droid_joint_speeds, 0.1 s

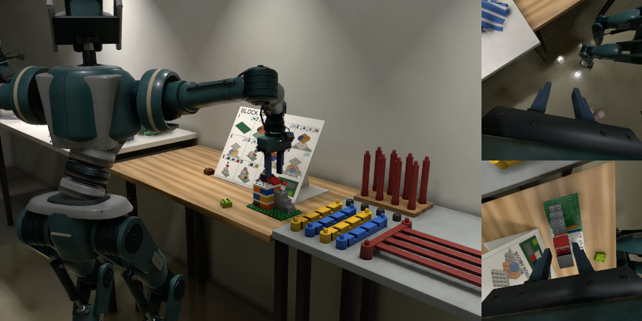R joints 56 113 -75 120 -87 70 -49, 250 -499 124, 0 0 -100, -84 54 0, 40. L joints 98 102 -70 98 114 -113 -70, 285 501 322, 9 -33 -94, -97 -24 -1, 40. Torso joints 339. Base. Camera -1185 -809 584, 92 27 -28, 28 -96 -1

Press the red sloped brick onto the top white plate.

[-0.07, -0.05, -0.13, -0.03, -0.10, -0.18, 0.02, 0.63, 0.00, 0.00, 0.00, 0.00, 0.00, 0.00, 0.00, 0.63, 0.000, 0.000, 0.000, 0.00]
